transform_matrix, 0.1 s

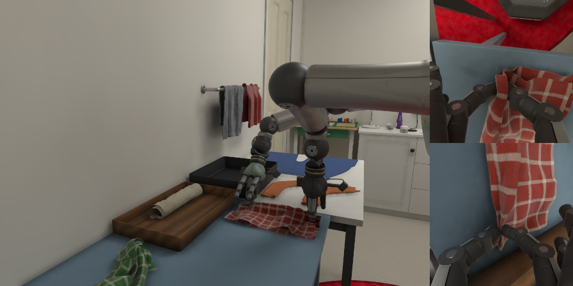R 629 -114 28, 0 57 -82, 0 82 57, 0, tips 0 -10 145, 23 77 145, 0 6 148, -23 78 145. L 400 -82 31, 0 -11 -99, -1 99 -11, 0, tips 0 9 145, 23 -84 143, 0 -8 147, -23 -77 145. Camera 283 869 448, 43 -88 -19, -90 -44 0
right matrix: -1.000 0.004 -0.004 0.629 0.001 0.819 0.574 -0.114 0.005 0.574 -0.819 0.028; gripper: 0.000; thumb: 0.000 -0.010 0.145; index: 0.023 0.077 0.145; middle: 0.000 0.006 0.148; ring: -0.023 0.078 0.145
left matrix: -1.000 -0.010 0.001 0.400 -0.010 0.994 -0.105 -0.082 0.000 -0.105 -0.994 0.031; gripper: 0.000; thumb: 0.000 0.009 0.145; index: 0.023 -0.084 0.143; middle: 0.000 -0.008 0.147; ring: -0.023 -0.077 0.145

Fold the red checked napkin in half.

right matrix: -1.000 0.003 -0.003 0.630 0.001 0.823 0.568 -0.114 0.004 0.568 -0.823 0.029; thumb: 0.000 0.000 0.140; index: 0.023 0.080 0.144; middle: 0.000 -0.010 0.139; ring: -0.023 0.080 0.144
left matrix: -1.000 -0.010 0.002 0.400 -0.010 0.994 -0.113 -0.083 -0.001 -0.113 -0.994 0.029; thumb: 0.000 0.000 0.141; index: 0.023 -0.087 0.141; middle: 0.000 0.007 0.140; ring: -0.023 -0.080 0.144
